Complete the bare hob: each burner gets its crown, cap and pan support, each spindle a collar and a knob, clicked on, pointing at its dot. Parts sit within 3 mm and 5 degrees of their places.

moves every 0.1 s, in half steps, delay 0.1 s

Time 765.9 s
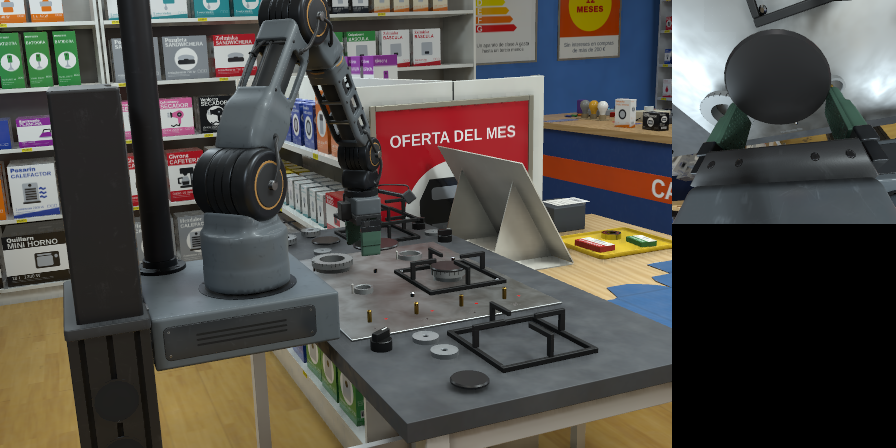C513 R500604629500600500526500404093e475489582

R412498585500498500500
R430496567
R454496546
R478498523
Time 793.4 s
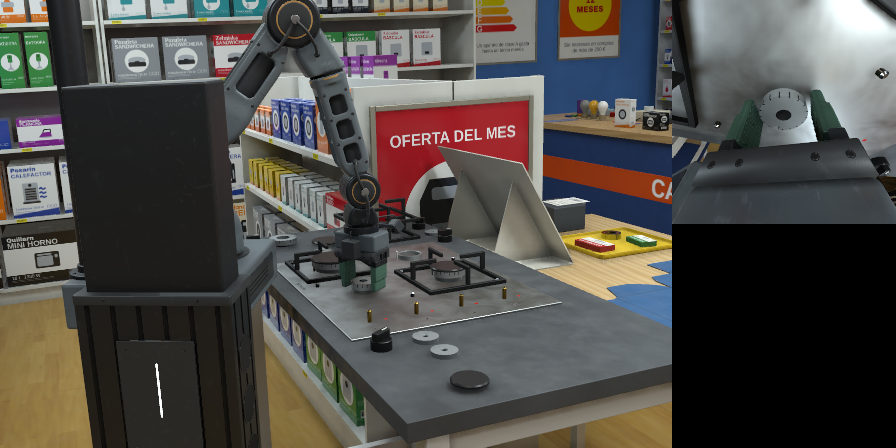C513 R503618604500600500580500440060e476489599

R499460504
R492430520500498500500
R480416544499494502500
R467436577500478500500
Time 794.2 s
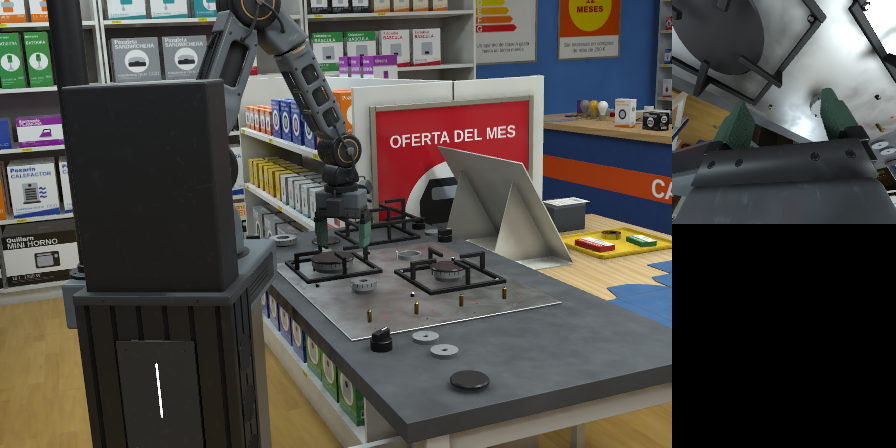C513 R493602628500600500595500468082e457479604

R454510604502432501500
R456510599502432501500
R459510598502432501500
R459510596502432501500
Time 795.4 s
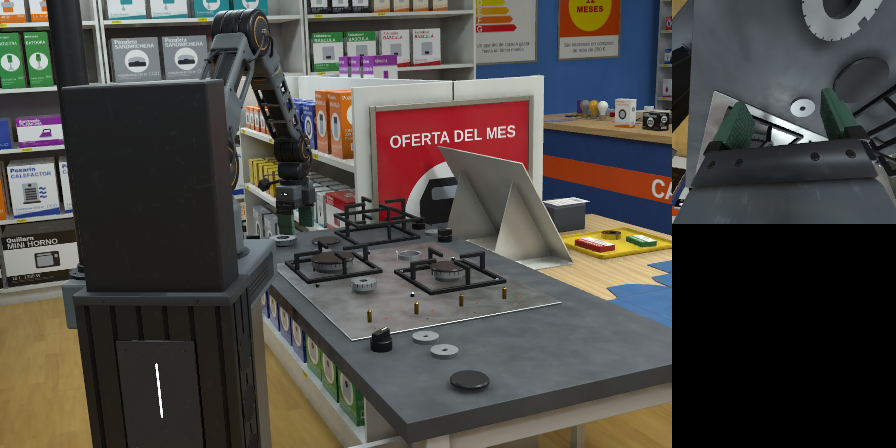C513 R467608689500600500541500591082e449492637

R452510608502448501500
R462510584500464500500
R475506557500478500500
R489504528502490501500
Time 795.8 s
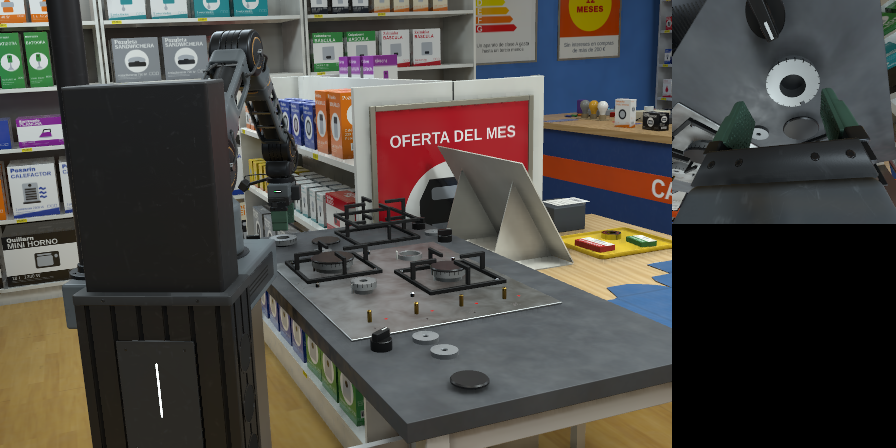C513 R458610710500600499508501600082e444503649

R496502509
hold
hold
R501514498
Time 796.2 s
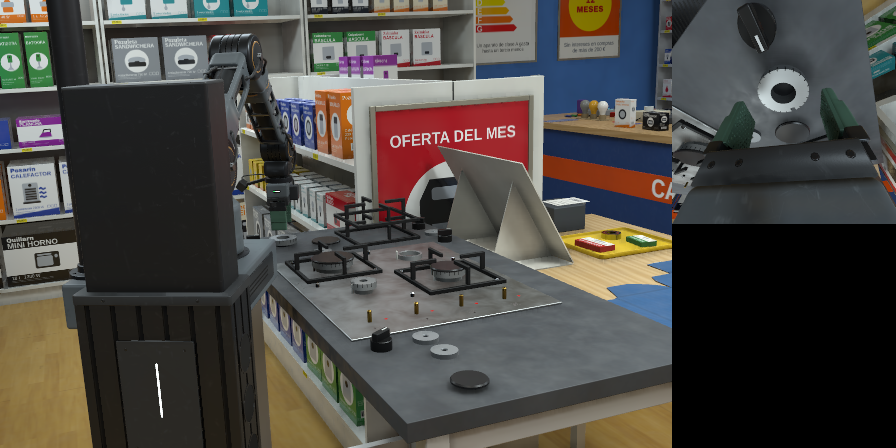C513 R457610712500600500507500600082e444504650

R501530498
R503542499
R502542501
R501534498
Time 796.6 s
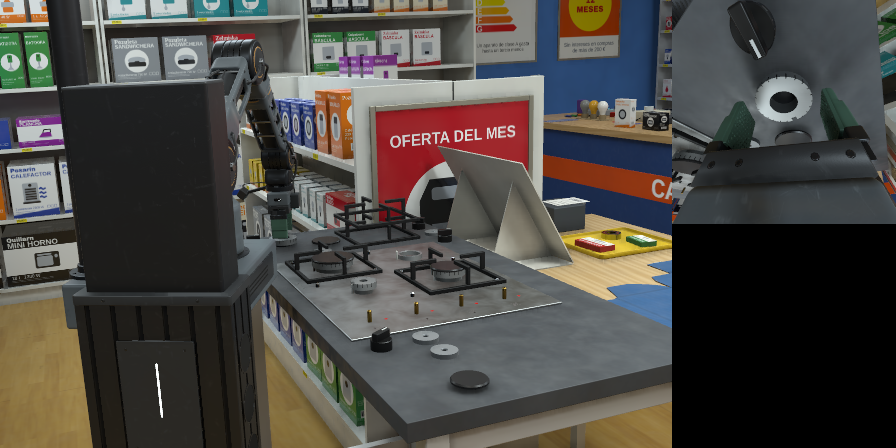C513 R457617711500600500507500600082e445508653

R500524500
R500514500
hold
hold
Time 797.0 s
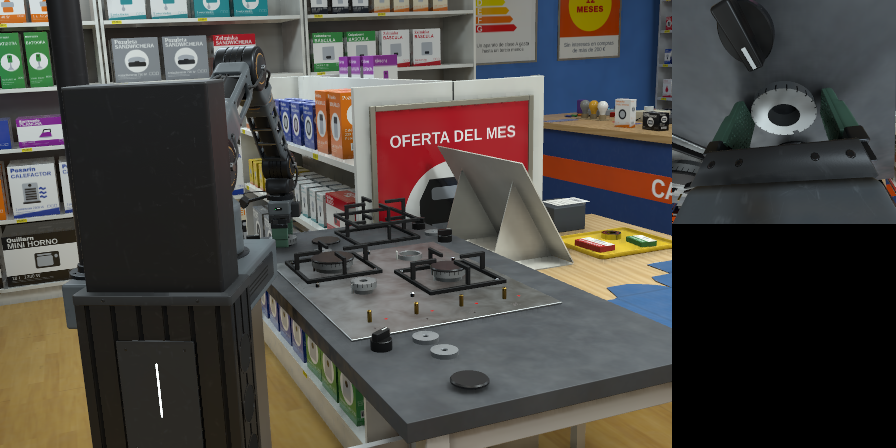C513 R457621711500600500507500600082e445510654

R500500500500500500474
R500500500
hold
hold
hold
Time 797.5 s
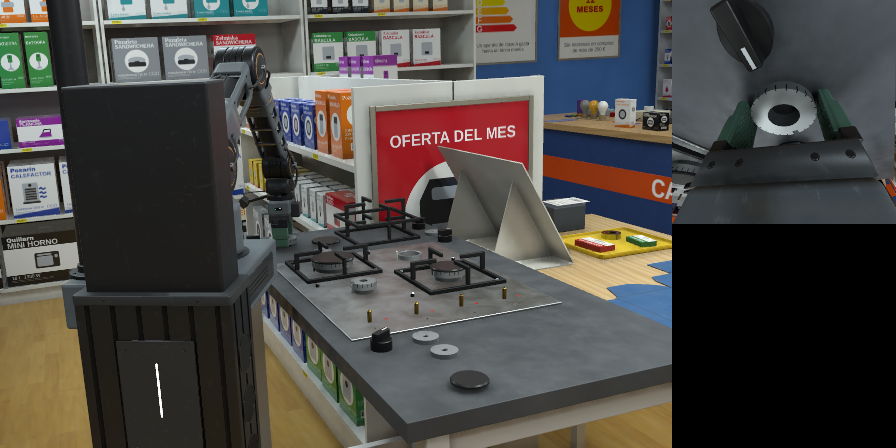C513 R457621711500600500507500600070e445510654

hold
hold
hold
R500480500
R503454499
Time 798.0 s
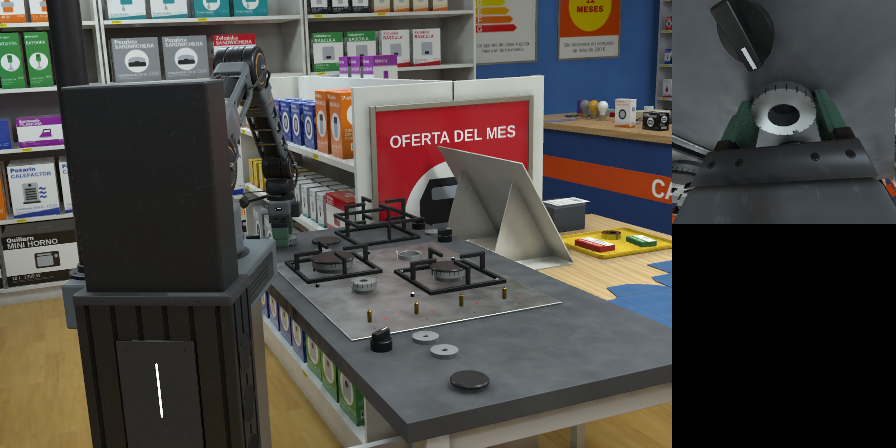C513 R457621711500600500507500600068e445510654

R511420494
R524400484500502500500
R544406470499522502500
R563426461497546501500
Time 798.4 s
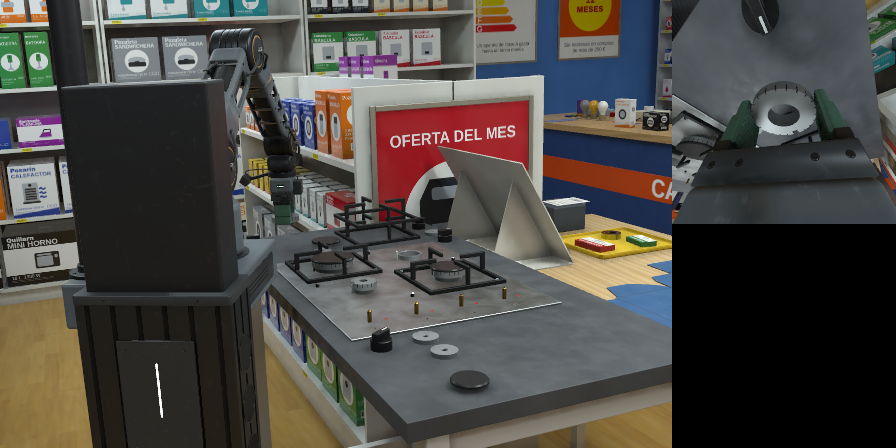C513 R461604709500600501509499600068e445501647

R571458457498560499500
R569482457498566499500
R564498459500568500500
R560500464500568500500
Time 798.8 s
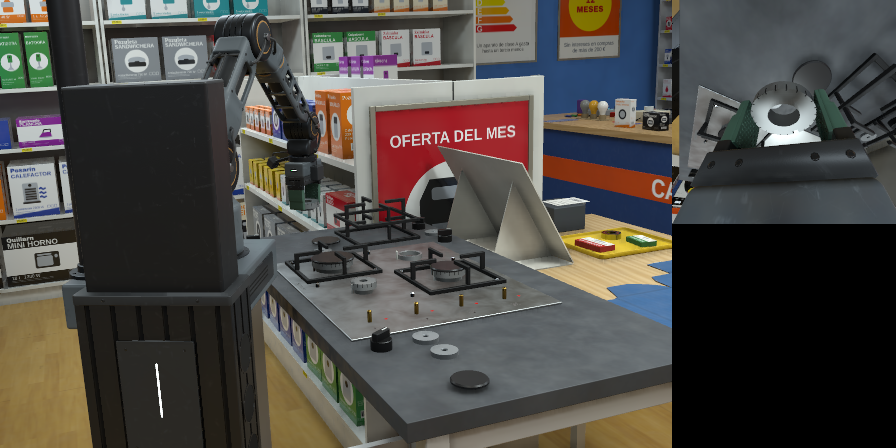C513 R475596700500600500551500586068e450494639

R555500466498566499500
R552500467498566499500
R552500467500566500500
R549500468500568500500
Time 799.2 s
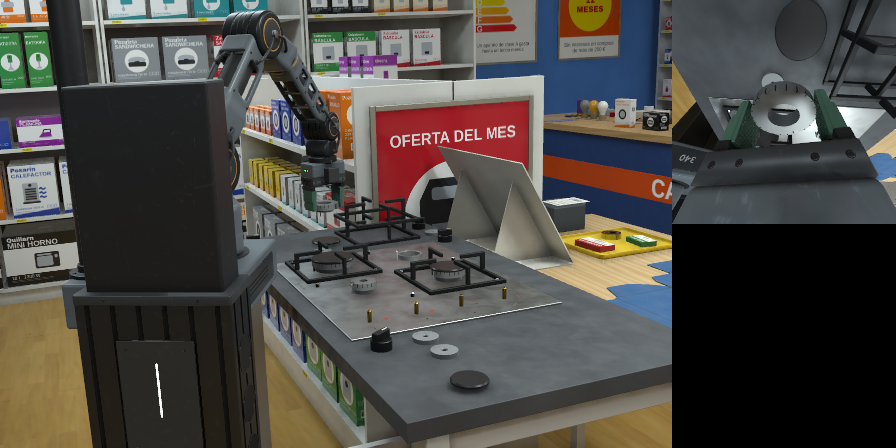C513 R486596693500600500586500552068e455493636

R549500470500568500500
R549500470500568500500
R549500470500566500500
R546500471498566499500
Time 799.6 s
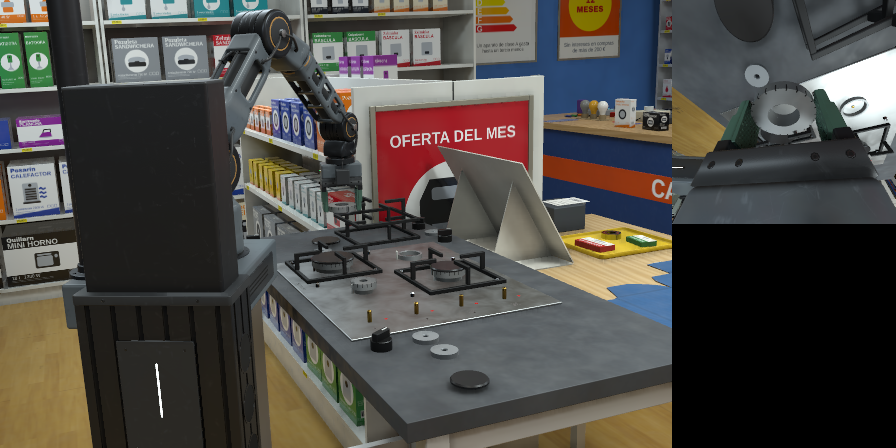C513 R497596686499600500600501504068e459493633

R546500471498566499500
R549500470500568500500
R549500468500566500500
R549500468498566499500
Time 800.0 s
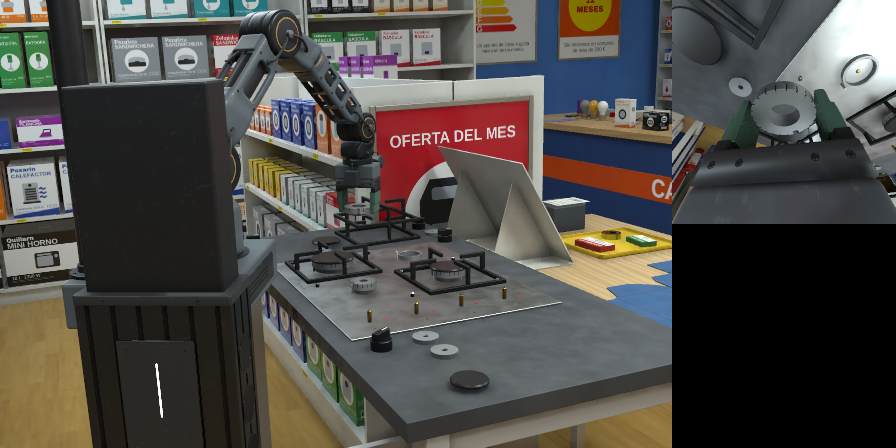C513 R507597680499600500590501456068e464494630

R551500469498566499500
R555500466500568500500
R556502462500568500500
R558504463501566498500
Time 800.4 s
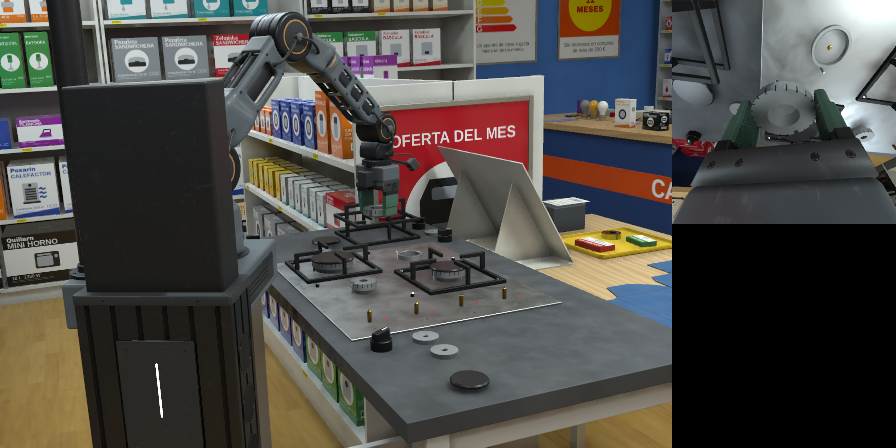C513 R518597673499600500559501419068e469495627

R563512461499566497500
R566520460500564500500
R549532468500552500500
R526538483500534500500
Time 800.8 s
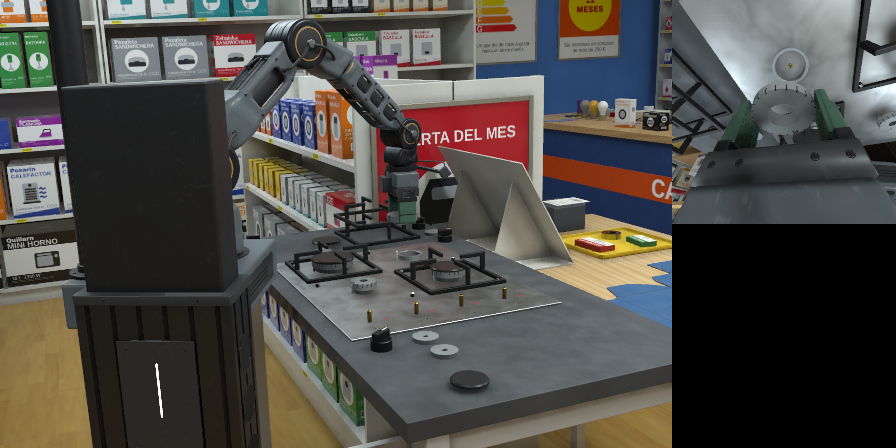C513 R531600665499600500515500401068e476499625

R509526493498518499500
hold
hold
hold
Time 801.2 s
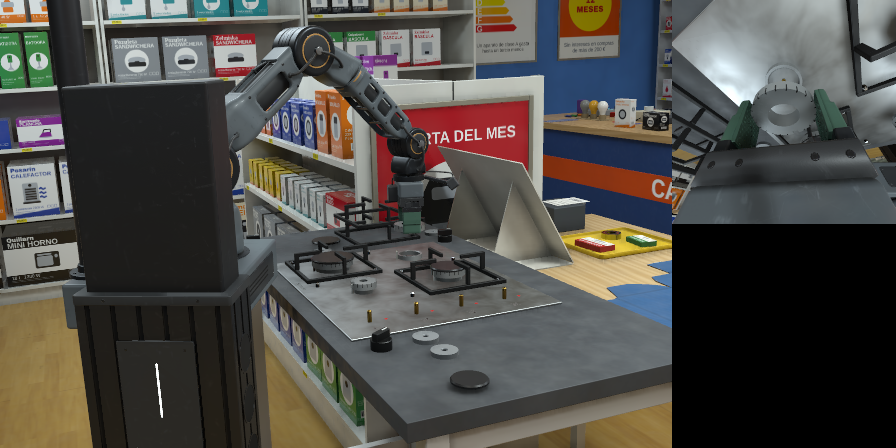C513 R533605664500600500503500400068e480502625

hold
hold
R500512500
R500528500
R500544500
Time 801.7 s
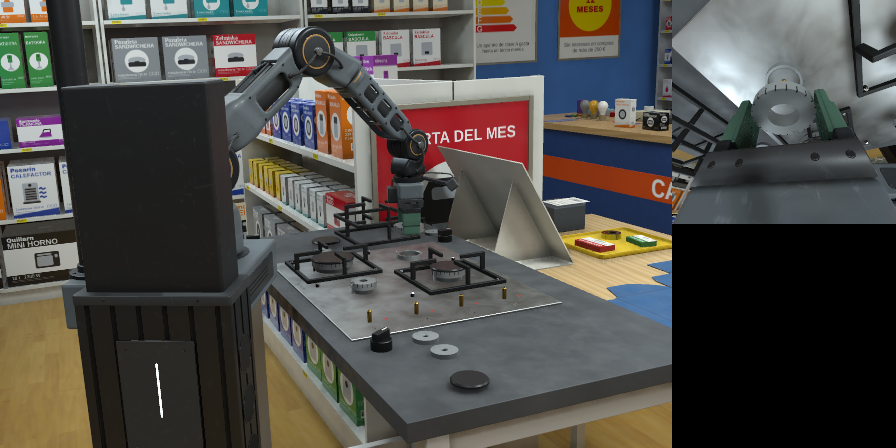C513 R533606664499600499504499400068e480503625

R501550503503500499500
R500544500
R500532500
R500522500
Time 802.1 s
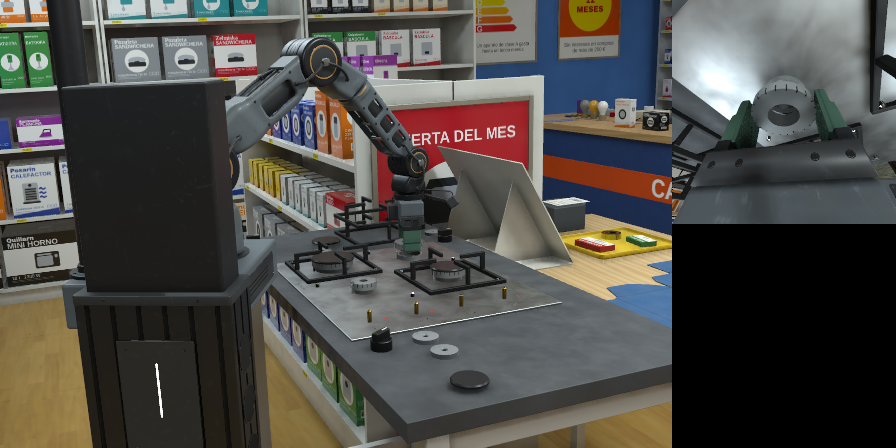C513 R533616664500600500504500400068e484508628

R500518500
R500512500
hold
hold
